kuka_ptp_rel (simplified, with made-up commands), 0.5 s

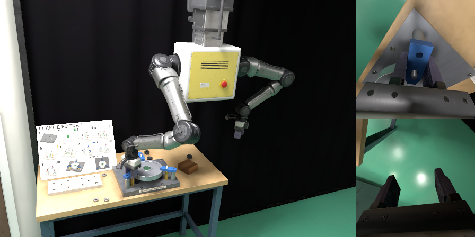R joints 14 82 -94 136 12 -55 43, 93 -354 177, 0 0 -100, 64 -76 0, 66. L joints -54 -8 36 118 26 -70 81, -27 397 92, -1 0 -100, 87 49 -1, 30. Torso joints 618. Base. Camera -1324 753 945, 84 -39 -37, -40 -92 7

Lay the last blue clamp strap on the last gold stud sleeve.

L: PTP_REL {A1 0.64, A2 0.09, A3 -0.23, A4 -1.41, A5 -0.20, A6 0.85, A7 -0.33}
L: GRIP(44.9)
